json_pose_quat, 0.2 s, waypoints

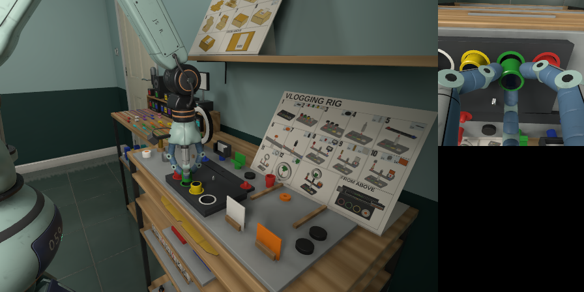R 383 82 892, 0 0 -100, 18 98 0, 23, tips 0 -19 145, 17 10 146, -18 10 145. Base. Camera 281 -512 1195, 30 89 -35, 95 -32 1
{"arm": {"position": [0.383, 0.082, 0.892], "rotation": [0.000, 0.089, 0.996, -0.001], "gripper": 0.023, "thumb": [0.000, -0.019, 0.145], "index": [0.017, 0.010, 0.146], "middle": [-0.018, 0.010, 0.145]}, "base": [0.000, 0.000, 0.000]}

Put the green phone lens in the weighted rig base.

{"arm": {"position": [0.384, 0.082, 0.887], "gripper": 0.009, "thumb": [0.000, 0.000, 0.135], "index": [-0.008, -0.005, 0.130], "middle": [0.006, -0.003, 0.130]}}
